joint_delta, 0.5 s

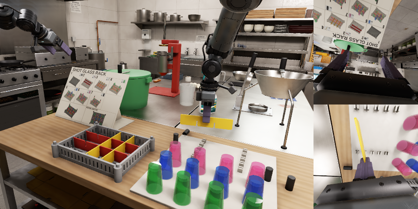R joints 47 58 -80 79 -58 -16 6, 421 -433 988, 0 -1 -100, -99 -15 0, 3. L joints -29 56 -2 138 -13 -53 67, 423 309 1216, 77 0 -64, 0 100 0, 94. Torso joints 715. Base. Camera -406 -550 1307, 88 36 -31, 38 -92 3

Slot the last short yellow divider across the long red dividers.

R479472470670489391467497 L500500500500501500499500 B500500500
